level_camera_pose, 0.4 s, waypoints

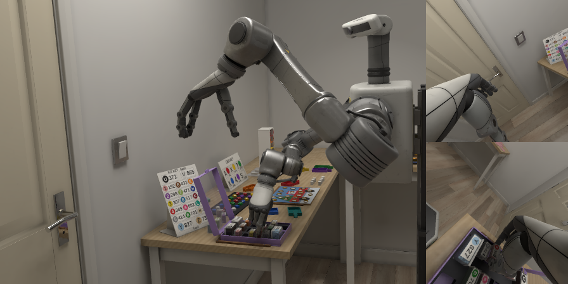R 131 559 1590, -13 97 20, -41 14 -90, 17, tips 15 28 134, 17 74 135, 7 48 68, -11 47 60. L -13 154 1127, 0 100 0, 93 0 -38, 104, tips 9 10 133, 25 -112 135, 7 -113 135, -11 -113 131. Base. Camera 609, -1 16 99, 100 6 0
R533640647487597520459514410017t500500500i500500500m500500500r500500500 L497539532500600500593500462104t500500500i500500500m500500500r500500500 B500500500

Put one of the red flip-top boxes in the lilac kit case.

R532641648495599509460506409002t498512497i501488497
